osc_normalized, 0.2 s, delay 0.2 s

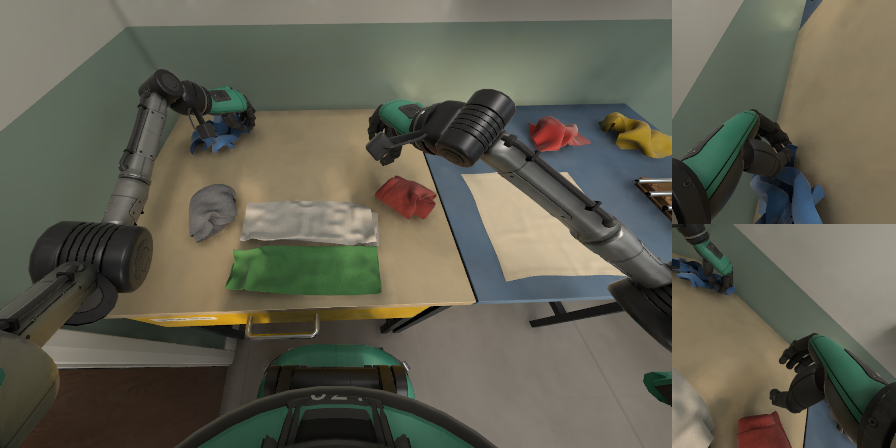R 542 -90 903, 33 11 -94, 90 28 34, 42, tips 14 18 124, 21 75 125, 4 75 125, -13 76 122, -28 77 109. L 741 259 814, 38 6 -92, -60 78 -20, 0, tips 16 -45 121, 21 -58 125, 4 -57 124, -13 -52 122, -28 -54 109. Base. Head 0 46. Camera 166 0 1208, 53 0 -85, 0 -100 0

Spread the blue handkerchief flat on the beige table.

[0.000, 0.000, 0.000, 0.000, 0.000, 0.000, 0.14, 0.000, 0.000, 0.000, 0.000, 0.000, 0.000, 0.000, 0.000, 0.000, 0.000, 0.000, 0.000, 0.000, 0.000, 0.000, -0.016, -0.028, 0.073, -0.045, -0.001, 0.043, 1.00, 0.000, 0.000, 0.000, 0.000, 0.000, 0.000, -0.003, 0.006, 0.001, 0.000, 0.006, 0.000, 0.000, 0.006, 0.000, 0.000, 0.000, 0.000, 0.000, 0.000]
